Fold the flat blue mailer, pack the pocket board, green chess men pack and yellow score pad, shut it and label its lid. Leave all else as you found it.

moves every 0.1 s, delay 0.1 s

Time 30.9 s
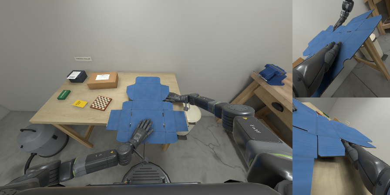C548 R543662381460590518420456542028t556604575i526640601m504654602r482645597l461621588e592588302 L497670314517592534457538418035t556396574i527352591m504340592r482349589l460374581e403621255 E499548

R498468465477487504500i501504494 Lm501510512r501511514l500503504
R497472452463487504500t503500498 Lm500511514r501512515
R496476445454489503500t505500498i500503496 Li499508509m500512515r501514516l500504505
R494481443450492502500 Li499508509m500513516r501514516l500505506
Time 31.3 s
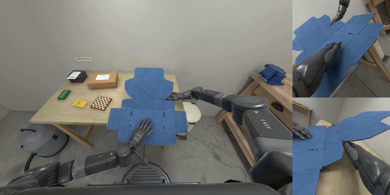C548 R543650365456587480416467543027t549606575i527642599m504654602r482645597l461621588e597578304 L497669314518591537457541419034t556396574i527354594m505340593r482349589l460375582e403621255 E499548

R493484447449494501500t509498498 Li499508509m500514517r501515517l501505506
R493489457459494498500t508498498 Li499508509m499514516r500515517l501505506
R493495470479492495500t509498499 Lm499515517r500516517
R491501480498490492500t512496500 Lm499516517r500516517
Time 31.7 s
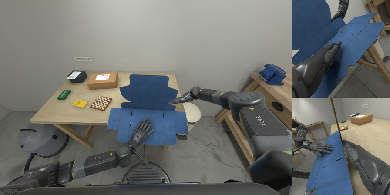C548 R541644344460559430412496547026t550607573i526642599m504653602r482645597l461621588e594575306 L497669314518591537457541420031t556396574i527356596m505343598r482353594l460377586e403621254 E499548

R491506484510488491500t511496501 Lm499515515
R492509487518488490500t508496501 Li499508508m499515515
R494511489525489489500t504497501 Ll500503502
R495512491528491488500t499500501i501500499 Lm499514514r501512511
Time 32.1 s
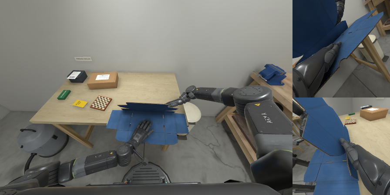C548 R539647338478573435406502534032t562602573i526644597m504653602r482645597l461621588e596569307 L497669314518591536457540419029t556396574i527357597m505346602r482356598l460379587e403621255 E499548

R496512492528492488500t495502501e518478492 Lm499515513l500501501
R495511493526494489500t494502501i501496503e516482491 Lm499515514l500500501
R496512494523495491500i501500499m500501498l500499500e512488493 Li499507507m499514513r501511510l501500500
R497514493517496492500i502496503e506493496
